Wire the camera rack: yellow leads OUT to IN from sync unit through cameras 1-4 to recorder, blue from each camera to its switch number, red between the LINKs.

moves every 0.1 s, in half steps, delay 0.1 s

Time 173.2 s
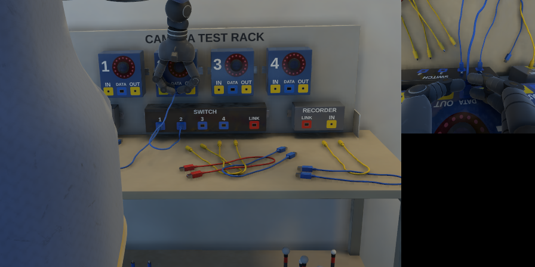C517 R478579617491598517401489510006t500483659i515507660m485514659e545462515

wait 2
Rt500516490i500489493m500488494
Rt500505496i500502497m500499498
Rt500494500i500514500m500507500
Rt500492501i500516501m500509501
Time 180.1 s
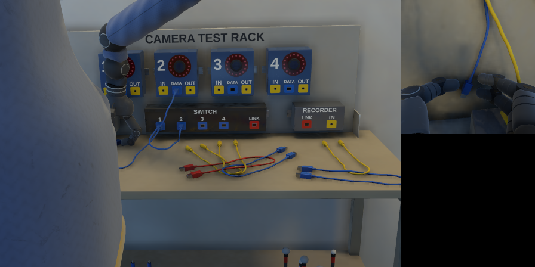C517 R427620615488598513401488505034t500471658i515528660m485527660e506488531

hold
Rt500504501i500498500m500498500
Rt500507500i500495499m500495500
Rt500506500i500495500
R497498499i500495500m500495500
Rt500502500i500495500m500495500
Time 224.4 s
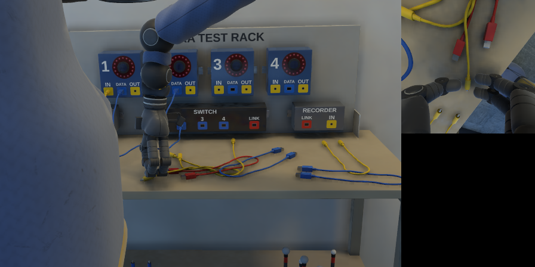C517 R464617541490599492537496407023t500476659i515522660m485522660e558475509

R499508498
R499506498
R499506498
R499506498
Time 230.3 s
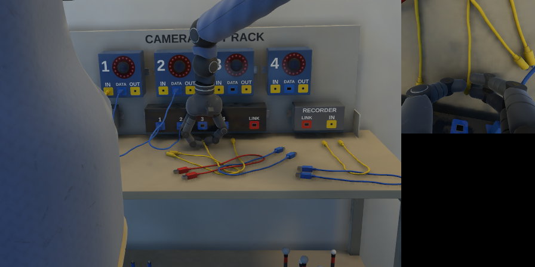C517 R499620605495599511402497482004t500486658i515511660m485512660e556487511

R497504499
R499496498
hold
hold
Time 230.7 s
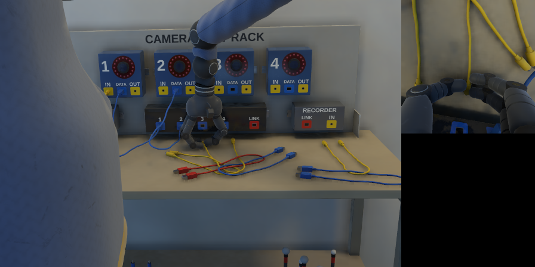C517 R499620605495599512402497482004t500486658i515511660m485512660e556487511

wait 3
Ri500484491
Rt500515490i500487492m500487492
Rt500504496i500498496m500497496
Rt500493500i500509500m500508499
Rt500489501i500512500m500511500
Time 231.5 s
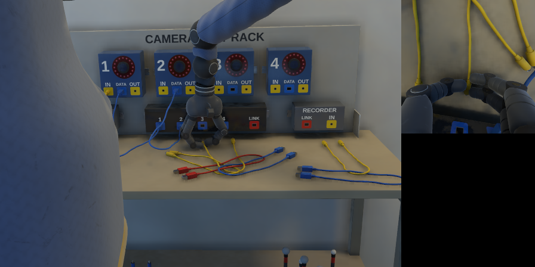C517 R499620605495599511402497482004t500486658i515512660m485512660e556487511

Rt500489502i500512501m500512501
Rt500494501i500506501m500506501
hold
hold
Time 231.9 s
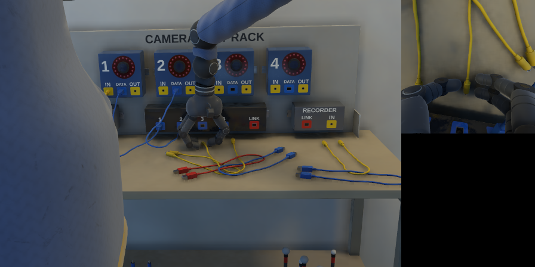C517 R499620605495599512402497482027t500475659i515524660m485524660e556487511

Rt500501500i500499500
hold
hold
hold
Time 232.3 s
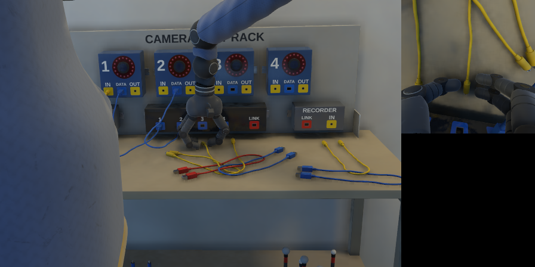C517 R499620605495599512402497482026t500475658i515523660m485524660e556487511

hold
R497496497
hold
hold
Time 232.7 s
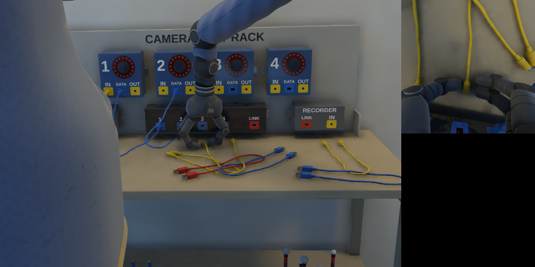C517 R499620605495599511402497482026t500475658i515523660m485524660e556487511

hold
R499472496
R499450496
R499444498
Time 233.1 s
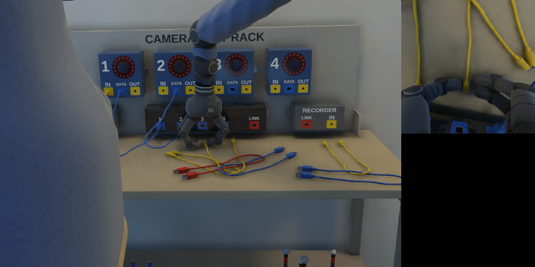C517 R499619605495599511402497482026t500475658i515523660m485524660e556487510

R499456496
R497472499
hold
hold
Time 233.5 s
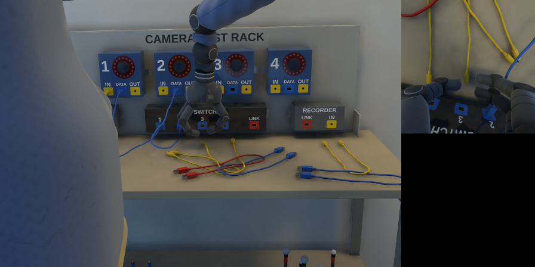C517 R499610605495599512402497482026t500475658i515523660m485524660e558482509

hold
hold
R498486479500492500500t500497500i500503500m500502500
R496478463497480499500
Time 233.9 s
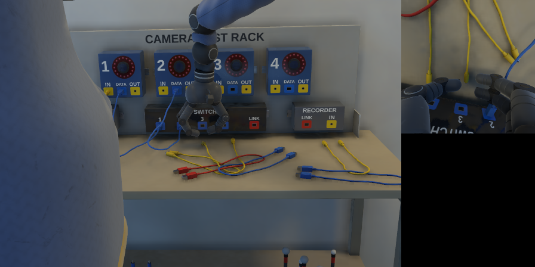C517 R499610605495599512402497482026t500475658i515523660m485524660e558482509

R496472452495458498500t500498500i500502500e508474493
R495472448493436494500e501464497
R489476449493426492500e493464503
R481484452492426490500e479468512
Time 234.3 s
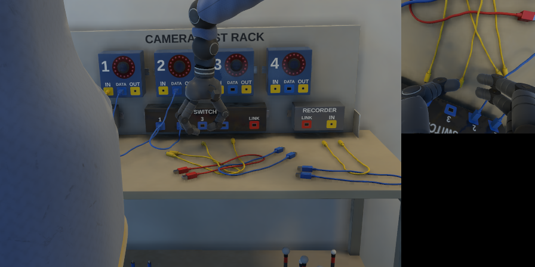C517 R498605596494600507411498454031t500473659i515526660m485526660e561476507

R472490455492428490500
R466496457495436491500
R466500462496456495500
R471502469499476496500
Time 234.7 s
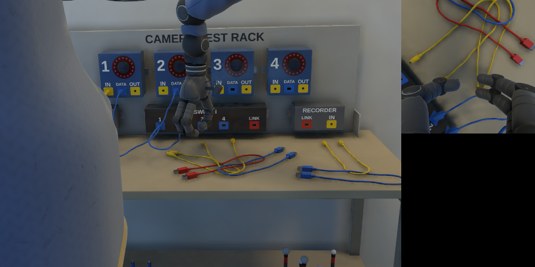C517 R493604586498600501446500416031t500473659i515526660m485526660e557470509

R483500483499492498500
R493498492
hold
hold
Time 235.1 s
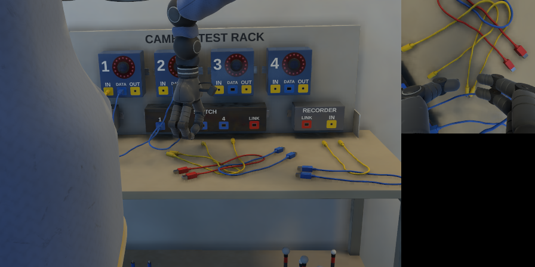C517 R490604582500600500455500411031t500473659i515526660m485526660e556469510

R502518495500504500500t500505500i500496500m500496500
R507540491500506500500t500504499i500498499m500498499
R510548487500506500500t500509496i500493497m500494497
R509538490500506500500t500500499i500499499m500499499
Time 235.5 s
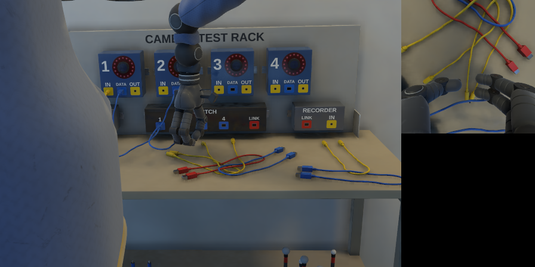C517 R491610581500600500453500412024t500477658i515523660m485523660e556472510

R503522492t500505498i500495498m500495498
Rt500498503i500500502m500500502
Rt500502500i500497500m500498500
Rt500497502i500502502m500502502
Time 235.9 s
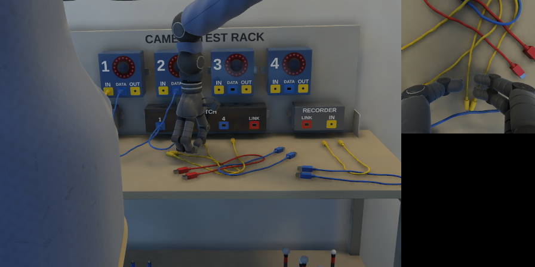C517 R492615580500600500451500413018t500480657i515520659m485520659e557476510

Rt500498501i500501501m500501501
R499500498
R499506498e493504505
R499508498
R497506499
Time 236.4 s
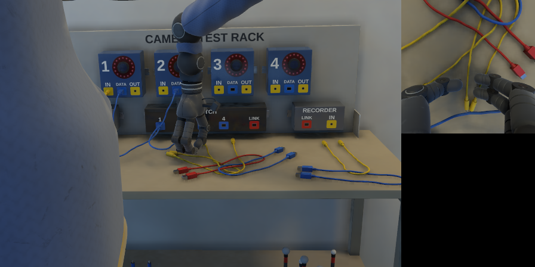C517 R492616580500600500451500413021t500478659i515520660m485521660e557476510

R499506498
R500506500
R499506498502502499500
R499506498
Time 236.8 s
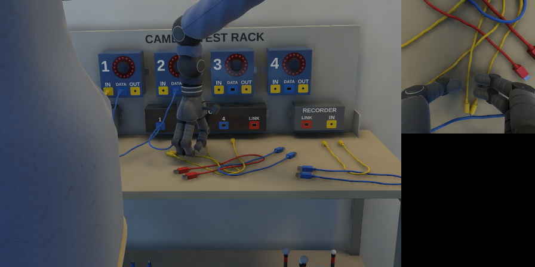C517 R492617581500600500451500413021t500478659i515521660m485521660e556476510

R499506498500500500500
R497506499
R497506499
R497504499
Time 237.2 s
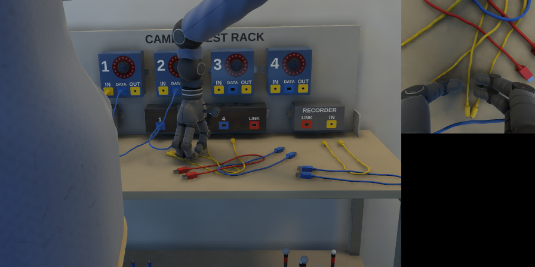C517 R492620581500600500450500413021t500478659i515521660m485521660e556478511

R499504496
R499504496
R499504498
R499496498
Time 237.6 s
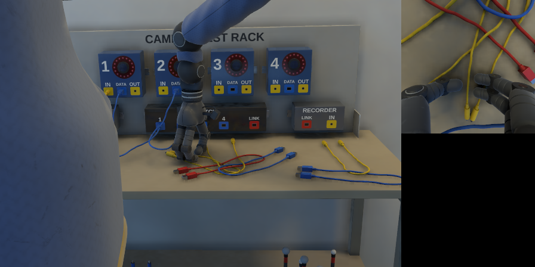C517 R492621581500600500450500413021t500478659i515520660m485521660e556479511

hold
hold
hold
hold
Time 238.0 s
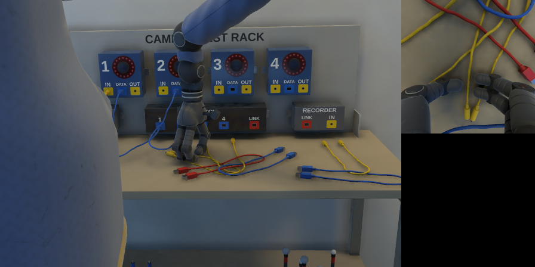C517 R492621581500600500450500413021t500478659i515521660m485521660e556479511

Rm500499501
hold
Rt500505500i500495500m500495500
Rm500494500
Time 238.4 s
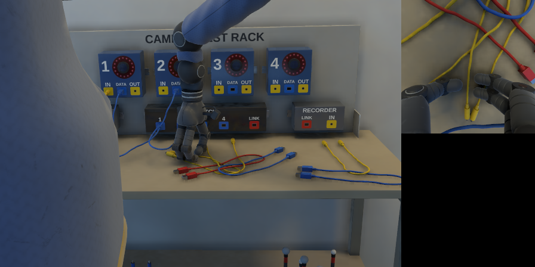C517 R492621581500600500450500413021t500478659i515521660m485521660e556479511

Rt500505500i500495500
Rt500503500i500495500m500495500
R497498499t500503500i500495500m500494500
Rt500503500i500495500
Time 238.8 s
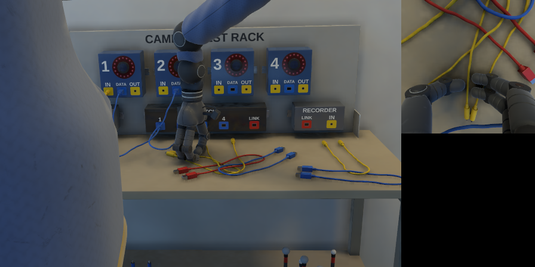C517 R492621581500600500450500413010t500483659i515515660m485516660e556479511

Rt500504500i500495500m500494500
Rt500504500i500495500m500494500
Rt500504500i500495500m500494500
Rt500505500i500494500m500494500
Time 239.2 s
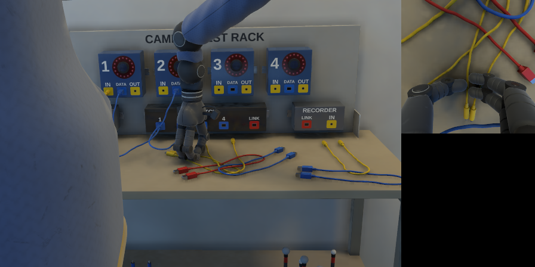C517 R492621581500600500450500413000t500487659i515509660m485510661e556479511

Rt500505499i500494499m500494499
Rt500502498i500497498m500497498
Rt500505496i500495497m500495497
Rt500508495i500493496m500493496
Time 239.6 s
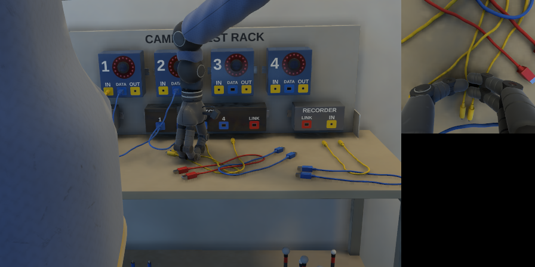C517 R492621581500600500450500413000t500489660i515507662m485507661e556479511

Rt500509495i500492496m500492496
hold
hold
hold
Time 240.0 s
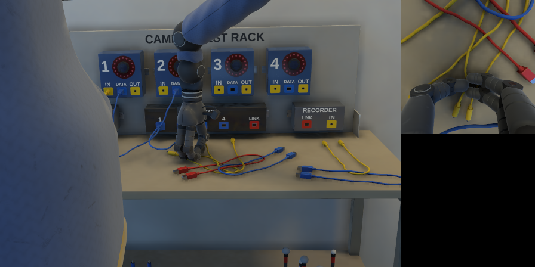C517 R492621581500600500450500413000t500490659i515506661m485505660e556479511

hold
hold
hold
R510488494
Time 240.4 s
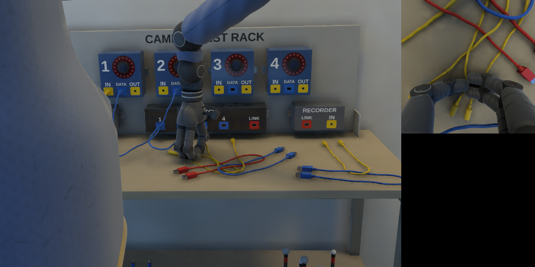C517 R492621581500600500450500413000t500490659i515506661m485505660e556479511

R525474488500504500500
R537458490500528500500
R542446497500556500500
R539448506500576500500e530496478
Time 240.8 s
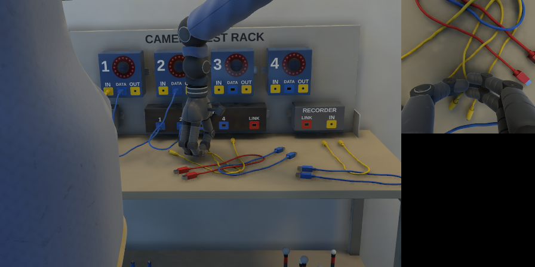C517 R497616579500600500443500418000t500490659i515506661m485505660e560477507

R536456516500586500500e516500487
R536472527499586498500
R537486535499578498500
R532500533500550500500
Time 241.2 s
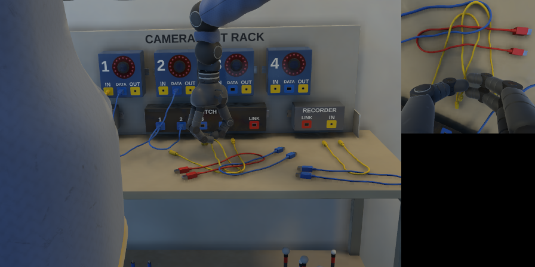C517 R505608583500600500407500464000t500490659i515506661m485505660e566476503

R525502525502522499500
R513498510502506499500
R503496501
hold
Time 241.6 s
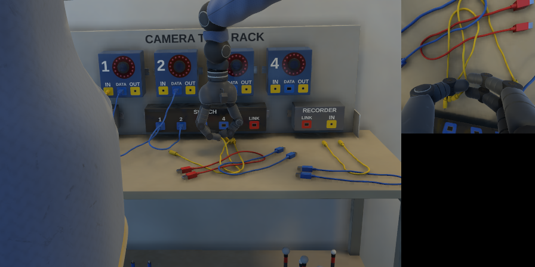C517 R511608589500600500401500487000t500490659i515506661m485505660e566479503

hold
hold
hold
hold
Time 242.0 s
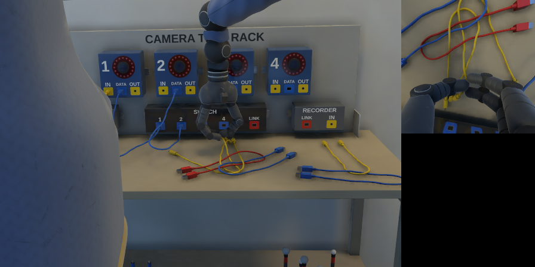C517 R511608589500600500401500487000t500490659i515506661m485505660e566479503

R496484495
R496470491
R505458485499498498500
R515456483499494498500e511476489
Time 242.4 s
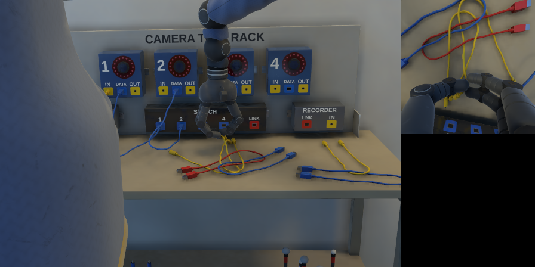C517 R511606588500600501401500487000t500490659i515506661m485505660e566478503

R531472486500494500500
R541498488500494500500
R532526489498494501500
R513540495498494501500
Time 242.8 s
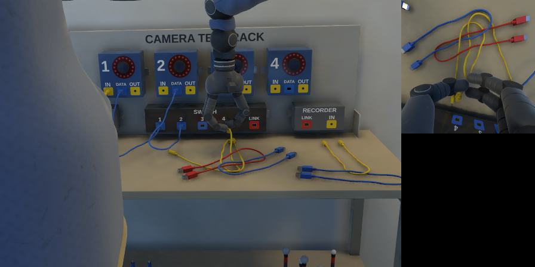C517 R517601585500600501401500483000t500490659i515506661m485505660e571474499

R499536498
R496522500
R497510497
hold
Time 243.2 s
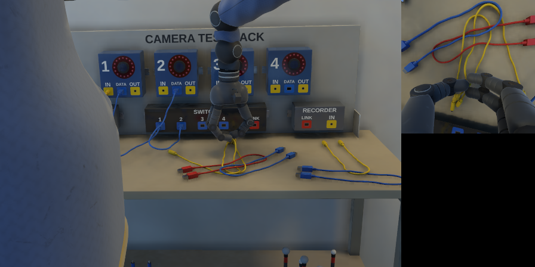C517 R519609585500600499402500480000t500490659i515506661m485505660e570478499

hold
hold
hold
R500514496502490499500
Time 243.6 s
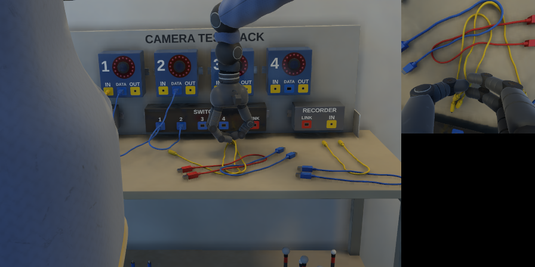C517 R519609585500600500402500481000t500490659i515506661m485505660e571479499

R502530495502480499500
R504538494500478500500e493514509
R502534495500482500500
R500526496499488498500
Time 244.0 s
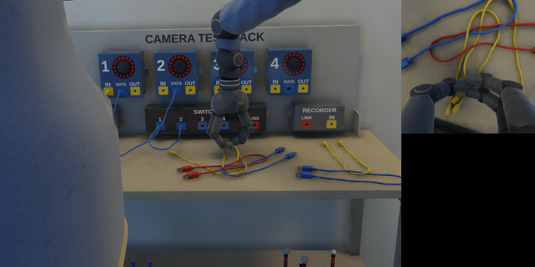C517 R519615585500600500405500470000t500490659i515506661m485505660e570480500

R499518496502492499500
R497508499502494499500
R497504497500494500500
R484500498500482500500
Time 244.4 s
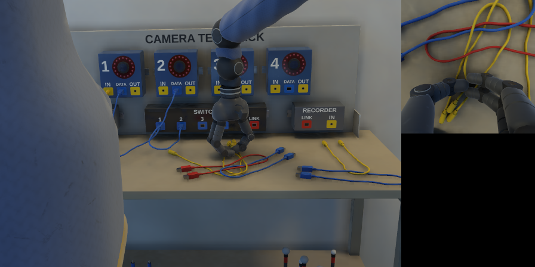C517 R520620584500600500407500463000t500490659i515506661m485505660e569482501

R471498498500468500500
R461496500500458500500
R457496500500452500500
R456496498500448500500
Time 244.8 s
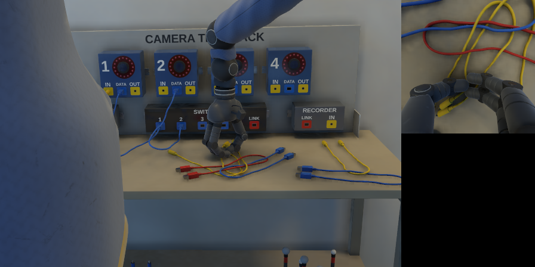C517 R515621584500600500417500445000t500490659i515506661m485505660e566481503

R458496497500450500500e470486522
R464498497500456500500
R470496499500466500500
R482496498500480500500
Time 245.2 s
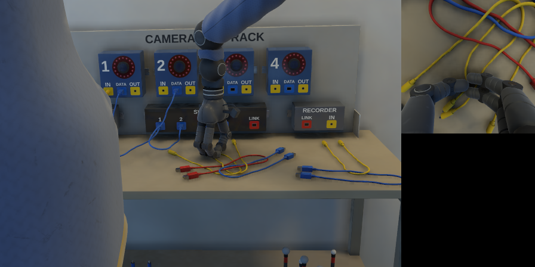C517 R506621584500600500442500419000t500490659i515506661m485505660e561478507

R493496498
hold
hold
R505496502500520500500
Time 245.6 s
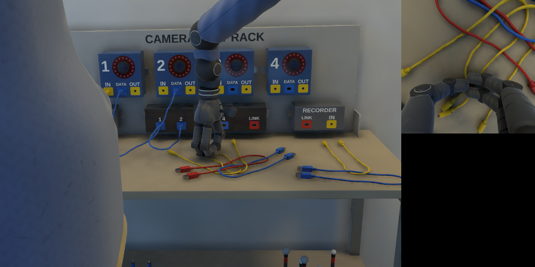C517 R504621584500600500449500414000t500490659i515506661m485505660e560478508

R512496504500540500500
R519496505502556499500
R521496505502560499500
R521496505500558500500e507516497
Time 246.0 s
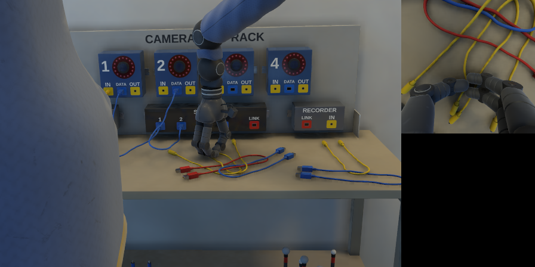C517 R507620585500600500429500429000t500490659i515506661m485505660e562480506

R519496505500548500500
R512496504500532500500
R504496500500516500500
hold
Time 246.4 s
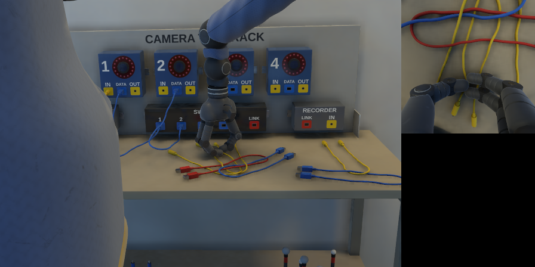C517 R511620587500600500409500458000t500490659i515506661m485505660e564482505

R499496498
hold
hold
R499494498i500493496m500495497
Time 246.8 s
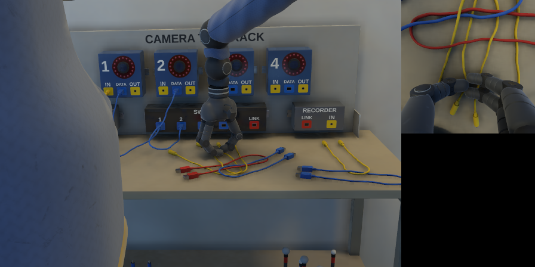C517 R511620587500600500408500460000t500490659i515506661m485505660e564483505

Rt500502498i500499499m500501500
R497492497t500486504i500516504m500518505
R497492497t500474505i500528506m500532507
R499490498t500472507i500529506
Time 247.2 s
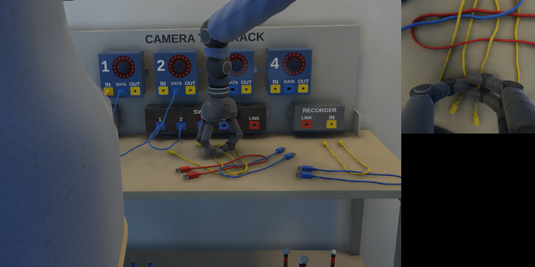C517 R511620587500600500408500460000t500488659i515509662m485508661e564482505

R499492498i500520503m500520503
R497492499i500510501
R497492499t500497500
R497490499
